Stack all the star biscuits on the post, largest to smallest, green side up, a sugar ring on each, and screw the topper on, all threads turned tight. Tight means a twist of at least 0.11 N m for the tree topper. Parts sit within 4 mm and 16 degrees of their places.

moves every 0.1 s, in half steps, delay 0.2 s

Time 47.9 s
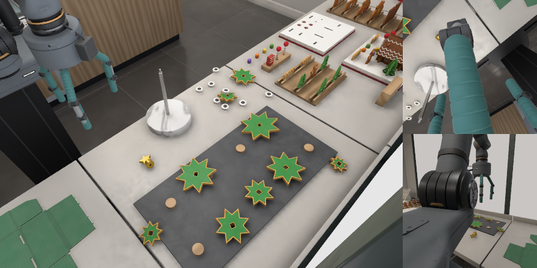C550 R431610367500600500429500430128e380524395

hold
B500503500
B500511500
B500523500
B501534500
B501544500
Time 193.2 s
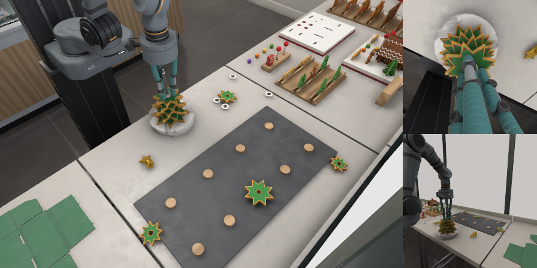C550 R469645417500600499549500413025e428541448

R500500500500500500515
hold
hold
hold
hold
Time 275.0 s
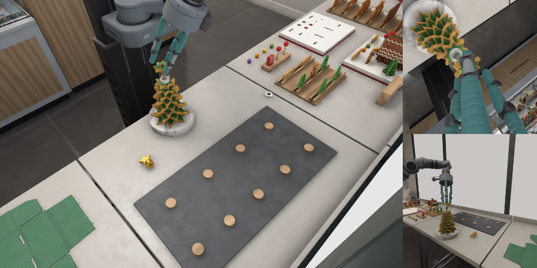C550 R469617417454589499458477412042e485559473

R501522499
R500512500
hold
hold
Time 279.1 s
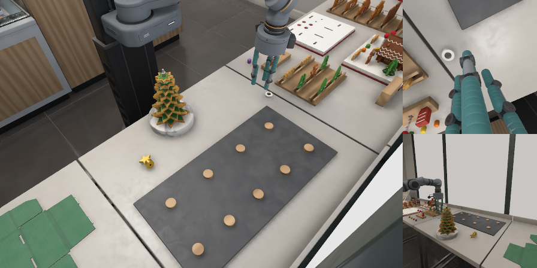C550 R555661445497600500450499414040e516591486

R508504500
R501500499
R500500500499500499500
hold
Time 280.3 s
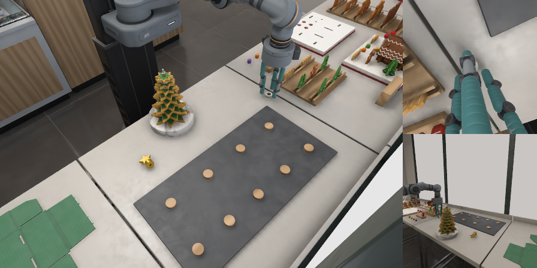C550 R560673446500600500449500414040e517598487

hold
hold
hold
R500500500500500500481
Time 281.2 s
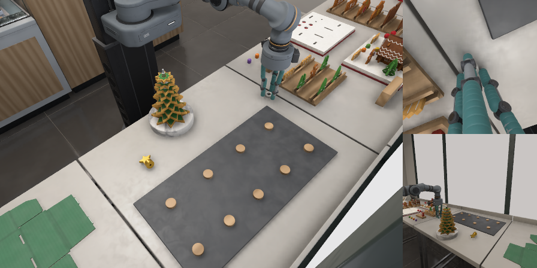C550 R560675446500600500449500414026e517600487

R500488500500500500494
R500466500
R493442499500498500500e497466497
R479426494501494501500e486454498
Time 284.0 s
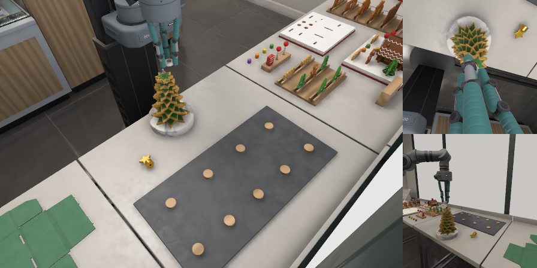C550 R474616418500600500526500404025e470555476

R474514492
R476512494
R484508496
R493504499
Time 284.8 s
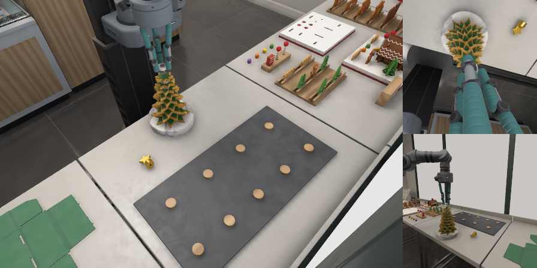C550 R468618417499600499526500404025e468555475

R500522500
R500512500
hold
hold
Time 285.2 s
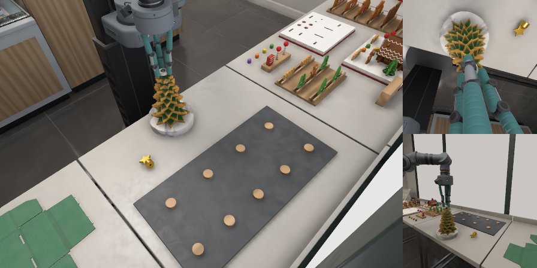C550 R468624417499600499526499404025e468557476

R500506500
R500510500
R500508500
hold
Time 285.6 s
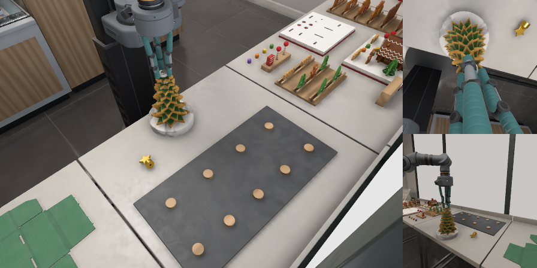C550 R468625417499600499526499404025e468558476

hold
R500498500500500500514
hold
R500500500
hold
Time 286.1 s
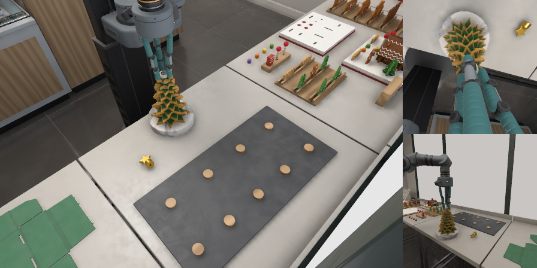C550 R468625417499600499526499404028e468558476

hold
hold
R500494497500500500504
R495464485500498500500
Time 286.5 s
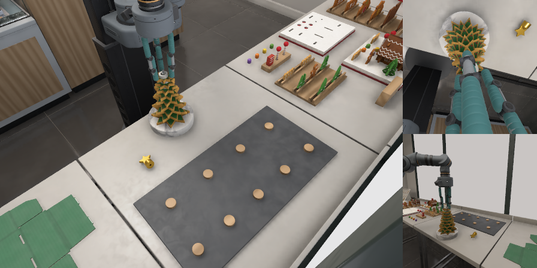C550 R468625417499600499526499404039e468558476

R486442465500494500500
R472470439501488499500
R463514416501482499500e477530413
R466556419500482500500e480552421
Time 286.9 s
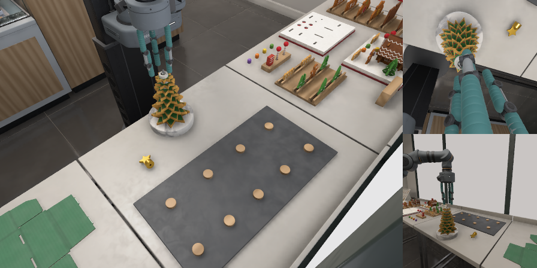C550 R466617412499600499529499404043e468556471

R472580433500482500500
R477590443499480499500
R475592441499482499500
R474594440497482500500
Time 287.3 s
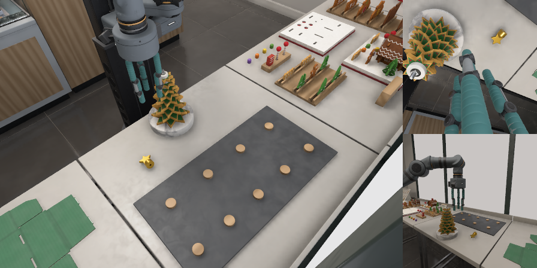C550 R459630395499600501543501410043e463565454

R475594441497482500500
R478592444497482500500e484570452
R478588444496482499500
R483572454497486497500
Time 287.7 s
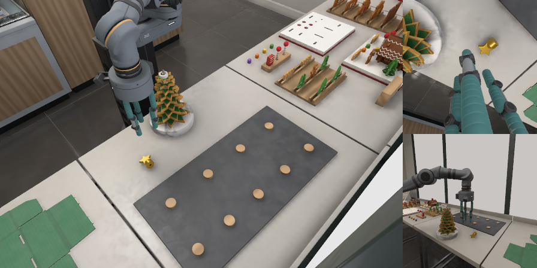C550 R454650383499600501555501416043e460577442

R488550469499490499500
R495524485
R498508496
R500500500
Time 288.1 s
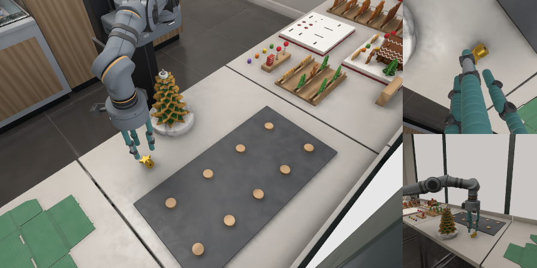C550 R451664374500600501562501422043e456588433

hold
R501504499
R500524500
R500542500
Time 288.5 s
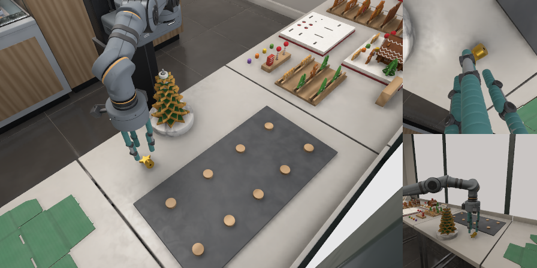C550 R451664374500600500562500422043e456589433

R500546500
R500536500
R500524500
R500514500
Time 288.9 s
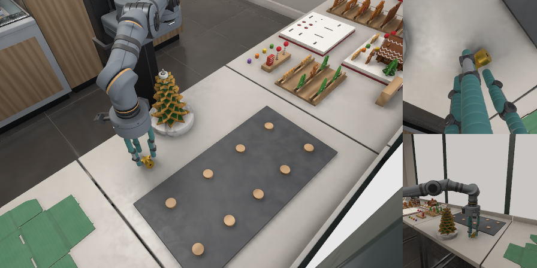C550 R451672374500600500562500422043e456593432

R500508500
hold
hold
R500500500499500501476
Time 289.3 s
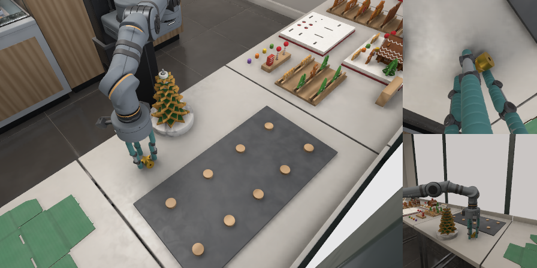C550 R451675374500600500562500422043e456595432

hold
R500500500
hold
hold
hold
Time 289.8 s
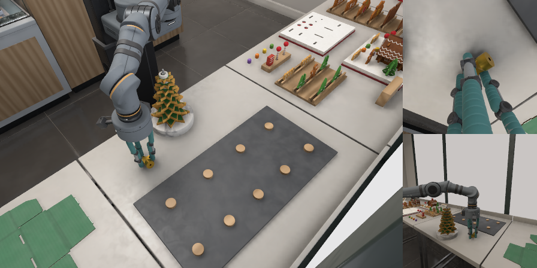C550 R451675374500600499562500422031e456595433

R501494501501500499500
R502462504503502497500e494482492
R502430507507506496500e490464488
R505428515517514491500
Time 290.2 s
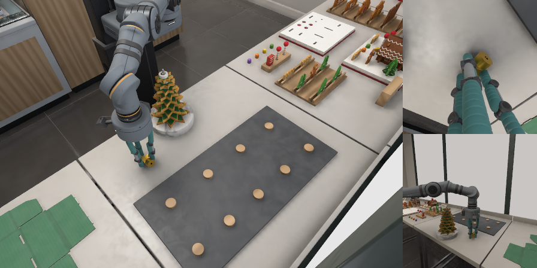C550 R451675374500600500562500422030e456595432

R506442520524520486500
R506458522526522484500
R508464524526522481500
R509468525526522481500
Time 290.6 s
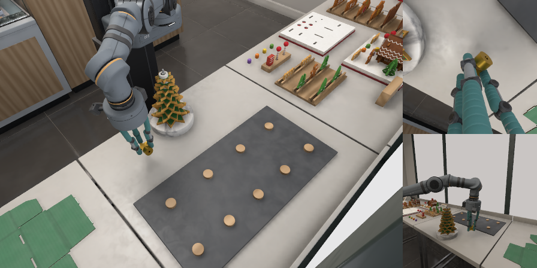C550 R452660377508599512553506415030e450586426

R508468524528524482500
R508470524528524482500
R508470524526522484500
R509468522526522484500e451494479
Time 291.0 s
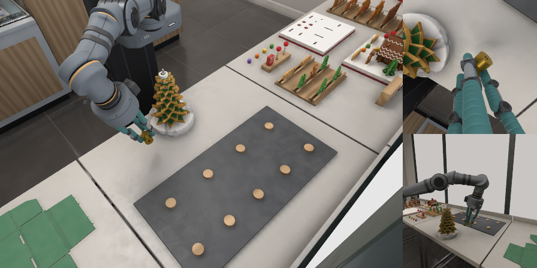C550 R454653382522594527541516410030e443585421

R509468522525522482500e450488483
R506470522525522482500e450488492
R509468522526524484500e452494493
R509466522526522484500e455494496
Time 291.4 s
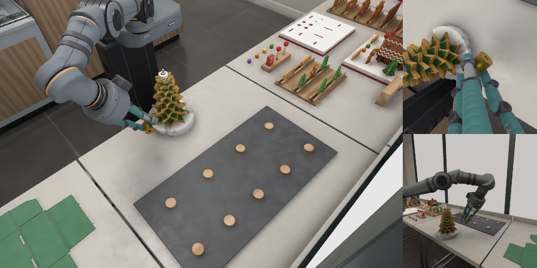C550 R455646387539583539528530409030e432583417

R509468522525522482500e459492500
R509468522525522482500e465492503
R509468522526522484500
R508468521526522484500
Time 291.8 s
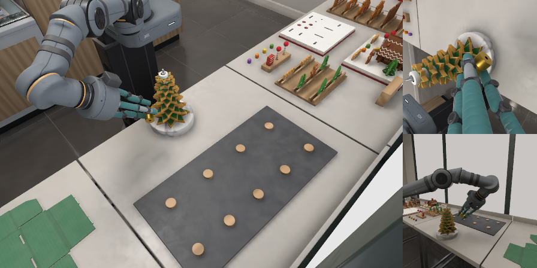C550 R457639392556569546517545412030e423581416

R508468521526522484500
R508468521526522484500e471482511
R509466519526522484500e475480512
R506466520525522485500
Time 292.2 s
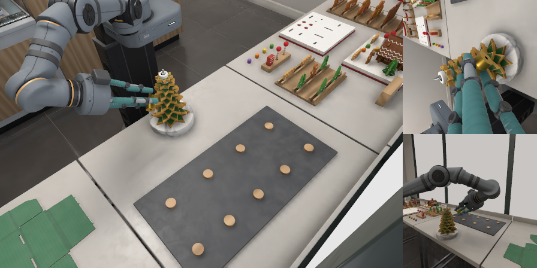C550 R459632397572551547509560421030e417579418

R509468519525520485500
R511468521526520484500
R508466518526522484500
R505466518525520485500
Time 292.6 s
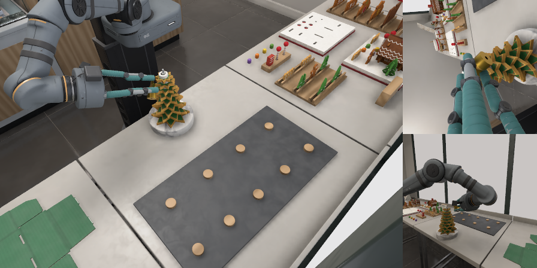C550 R461625401585533542504574433030e413574421

R506466520525520485500
R508468518526520484500
R508470518525520482500
R508472518526522484500
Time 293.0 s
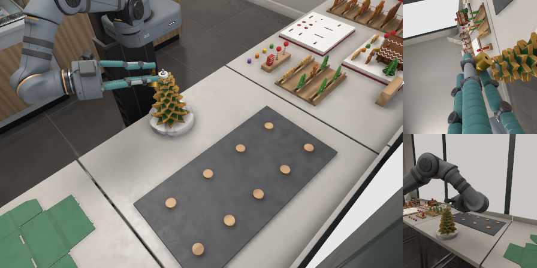C550 R463617406594515531503585448030e410569426

R506474520525522485500
R506480520525520485500
R506486520525518485500
R505492518526520484500
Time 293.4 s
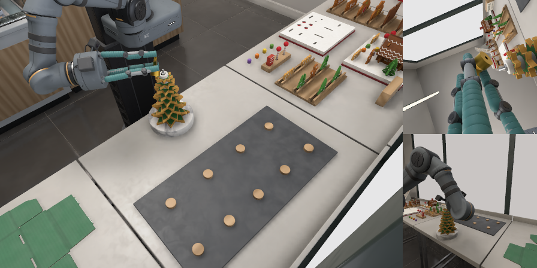C550 R464611410599498515507593465030e407566431

R506498520526520484500
R508504521523520484500
R506510520522520485500
R502508513515512492500
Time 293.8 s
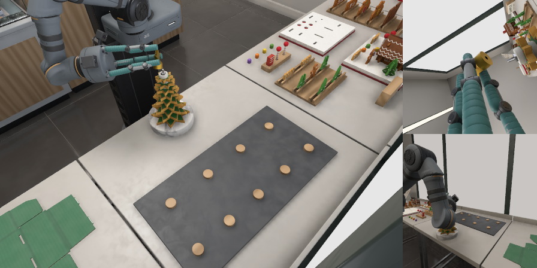C550 R466609414599484496515597483030e404565434

hold
hold
hold
R502504504503504497500
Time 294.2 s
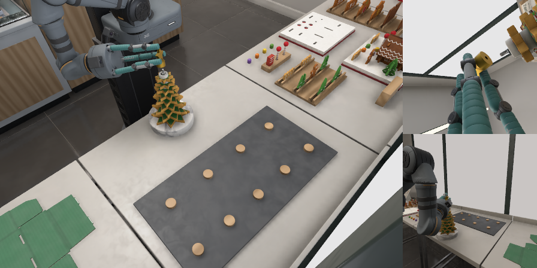C550 R467610417596478484521598492030e400568436

R502506507508506494500
R502504504507504496500
hold
hold
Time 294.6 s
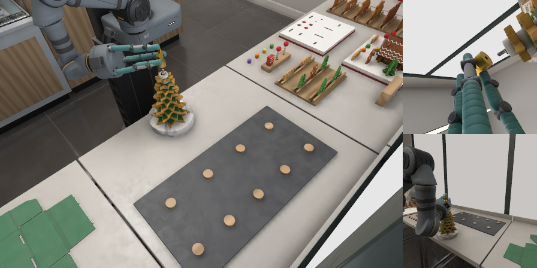C550 R467611418596477482522597494030e399569436

hold
R500502500506500500500
R500506500510500498500
R500508500511500500500
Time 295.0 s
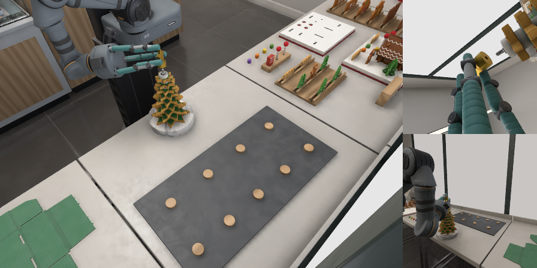C550 R467611418595477481523597497030e399570436

R500506500511502500500
R501504499511502500500
R501506499511500500500
R501508499511498500500
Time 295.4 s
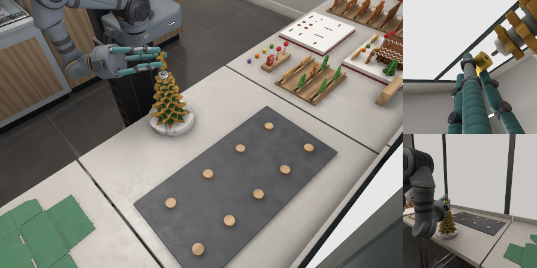C550 R467612418595478478524597504030e398570436

R500506500511500500500
R500508500
R500510500
R500510500
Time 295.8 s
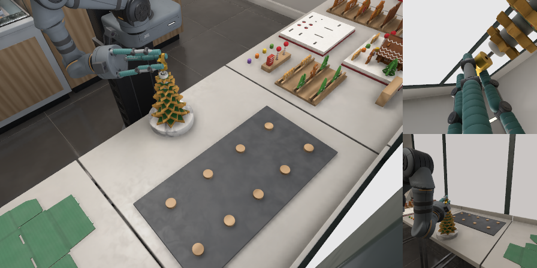C550 R467614417595479477524596512030e398570436

R500500500
hold
hold
hold
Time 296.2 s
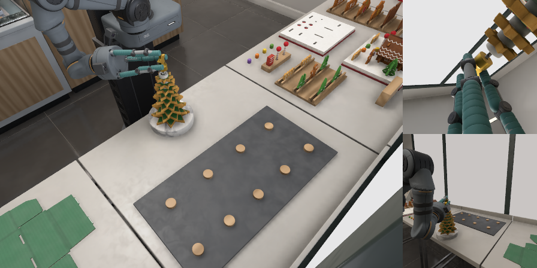C550 R467615417595479477524596512030e397571435

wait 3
R500502500
R500504500
R500508500
R500500500
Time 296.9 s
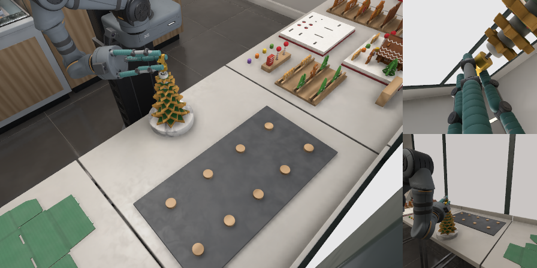C550 R467615418595479477524596512030e397571436

hold
hold
R500500500
hold
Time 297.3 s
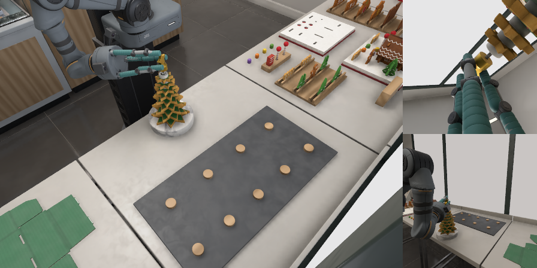C550 R467615417595480477524596512030e397571436

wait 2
R500502500
R500504500
R500508500
R503510500
